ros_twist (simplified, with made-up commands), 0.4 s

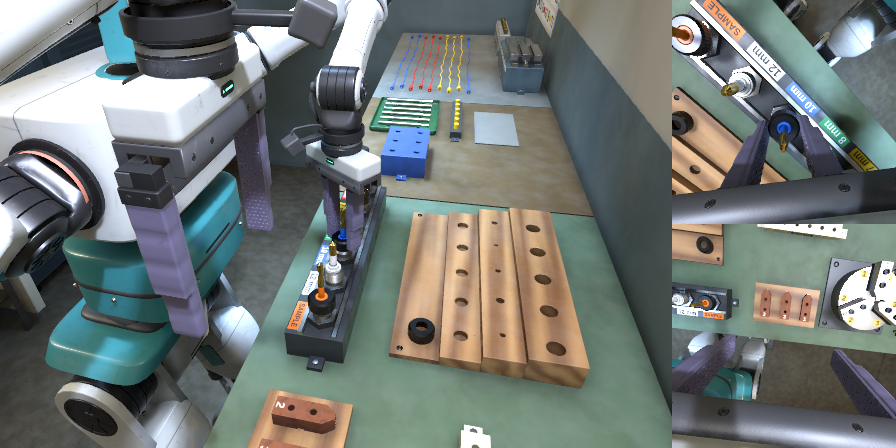R 307 -256 328, 0 0 -100, 0 -100 0, 128. L 317 105 100, 0 0 -100, -82 57 0, 41. Base. Camera 479 -535 581, -22 79 -57, 97 25 -2

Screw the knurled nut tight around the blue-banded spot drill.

right_twist: {linear: {x: 0.000, y: 0.000, z: 0.000}, angular: {x: 0.00, y: 0.00, z: 0.00}}
right_gripper: {position: 0.128}
left_twist: {linear: {x: 0.000, y: 0.000, z: 0.000}, angular: {x: 0.00, y: 0.00, z: -1.97}}
left_gripper: {position: 0.031}
cmd_vel: {linear: {x: 0.000, y: 0.000}, angular: {z: 0.000}}
